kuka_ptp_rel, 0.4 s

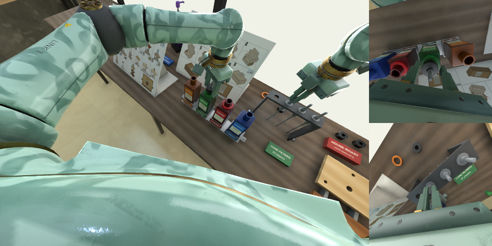R joints 100 57 -100 98 121 -99 -50, 490 -328 192, 0 0 -100, -86 -51 0, 7. L joints 93 8 -94 81 119 -103 53, 480 -13 180, 0 0 -100, 80 60 0, 48. Torso joints 353. Base. Camera 121 14 568, 42 10 -90, 22 -97 0

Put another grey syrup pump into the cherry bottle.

R: GRIP(6.6)
L: PTP_REL {A1 5.51, A2 -0.74, A3 -7.45, A4 0.25, A5 2.96, A6 7.48, A7 42.51}
